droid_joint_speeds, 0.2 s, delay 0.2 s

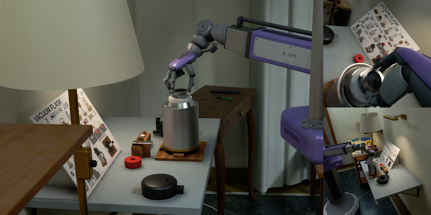R joints -40 98 71 35 -79 -61, 431 464 245, -3 3 -100, -17 98 4, 53, tips 15 14 122, 24 83 124, 6 81 123, -8 29 64, -17 31 56. Torso joints 706. Base. Camera -1286 804 694, 95 -15 -28, -17 -99 -4

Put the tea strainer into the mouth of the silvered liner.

[0.00, -0.02, -0.001, 0.00, 0.01, -0.01, 0.59, 0.000, 0.000, 0.000, 0.000, 0.000, 0.000, 0.000, 0.000, 0.000, 0.000, 0.000, 0.000, 0.000, 0.000, 0.000, 0.000, 0.000, 0.000, 0.00]
